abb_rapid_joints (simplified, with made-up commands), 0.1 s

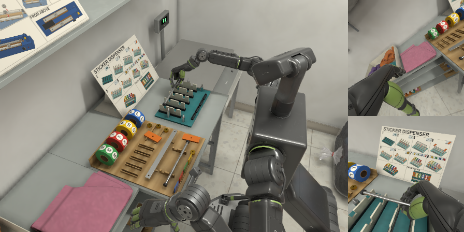R joints 32 71 -25 91 90 -54 21, 523 -394 876, 7 50 -86, 99 -11 2, 4, tips 15 36 124, 24 57 126, 6 53 125, -10 43 56, -22 42 51. L joints 140 107 -100 125 -91 95 -161, 310 438 1020, -1 0 -100, -100 0 1, 96, tips 15 12 123, 21 -106 124, 4 -106 125, -13 -107 122, -28 -104 102. Torso joints 326. Base. Camera 147 783 1792, 23 -70 -68, -95 -31 0
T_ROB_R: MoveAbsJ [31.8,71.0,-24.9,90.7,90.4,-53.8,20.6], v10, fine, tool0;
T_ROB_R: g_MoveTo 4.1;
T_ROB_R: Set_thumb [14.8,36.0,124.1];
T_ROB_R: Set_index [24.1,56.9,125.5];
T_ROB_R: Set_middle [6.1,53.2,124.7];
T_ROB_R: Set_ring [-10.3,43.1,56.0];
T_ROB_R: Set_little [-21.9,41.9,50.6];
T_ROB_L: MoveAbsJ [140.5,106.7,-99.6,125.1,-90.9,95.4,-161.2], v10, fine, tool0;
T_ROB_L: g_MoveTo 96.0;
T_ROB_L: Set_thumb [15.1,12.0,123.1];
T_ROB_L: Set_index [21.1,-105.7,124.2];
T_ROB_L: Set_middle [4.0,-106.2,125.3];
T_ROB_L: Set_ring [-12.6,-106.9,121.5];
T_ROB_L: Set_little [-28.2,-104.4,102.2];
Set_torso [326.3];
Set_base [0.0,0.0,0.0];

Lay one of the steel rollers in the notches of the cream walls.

T_ROB_R: MoveAbsJ [30.1,71.3,-25.1,91.4,89.5,-51.7,21.9], v80, fine, tool0;
T_ROB_R: g_MoveTo 0.0;
T_ROB_R: Set_thumb [16.8,46.0,121.1];
T_ROB_R: Set_index [22.1,48.9,122.5];
T_ROB_R: Set_middle [7.0,53.1,124.6];
T_ROB_R: Set_ring [-10.7,42.6,55.6];
T_ROB_R: Set_little [-21.5,41.8,50.5];
Set_base [-0.2,0.1,0.0];
